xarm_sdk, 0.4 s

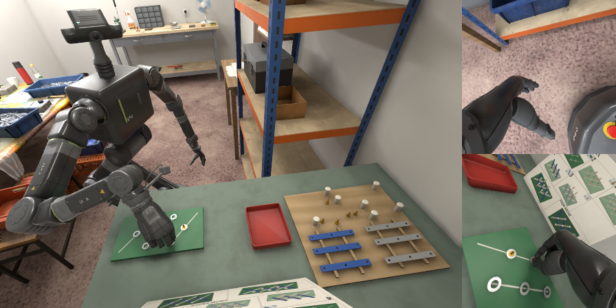R 457 -442 880, 0 0 -100, 86 -51 0, 0, tips 15 40 124, 16 56 126, 6 44 72, -10 40 64, -21 39 58. L 102 400 347, -26 -48 -84, -57 -62 53, 96, tips 15 12 123, 21 -106 124, 4 -106 125, -13 -107 122, -28 -104 102. Base. Camera 759 -689 1472, -24 72 -65, 96 27 -6
right.set_servo_cartesian([456.8, -441.8, 880.3, -179.8, 0.0, 59.4])
right.set_gripper_position(0)
right.move_thumb(15.2, 39.7, 124.1)
right.move_index(16.0, 56.4, 125.7)
right.move_middle(6.5, 43.7, 72.3)
right.move_ring(-9.6, 39.9, 64.4)
right.move_little(-20.8, 39.2, 58.4)
left.set_servo_cartesian([102.5, 400.1, 347.2, 147.5, -6.2, -38.5])
left.set_gripper_position(850)
left.move_thumb(15.1, 12.0, 123.1)
left.move_index(21.1, -105.7, 124.2)
left.move_middle(4.0, -106.2, 125.3)
left.move_ring(-12.5, -106.9, 121.5)
left.move_little(-28.1, -104.4, 102.2)
base.move(0.0, 0.0, 0.0)

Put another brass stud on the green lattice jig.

right.set_servo_cartesian([456.0, -442.4, 877.6, -179.8, 0.0, 59.4])
right.set_gripper_position(4)
right.move_thumb(14.8, 41.0, 123.9)
right.move_index(15.9, 54.5, 124.8)
right.move_middle(6.4, 43.7, 72.1)
right.move_ring(-9.7, 40.0, 64.6)
right.move_little(-20.5, 39.2, 58.4)
left.set_servo_cartesian([102.5, 400.0, 347.2, 147.5, -6.2, -38.5])
base.move(0.1, 0.1, 0.0)
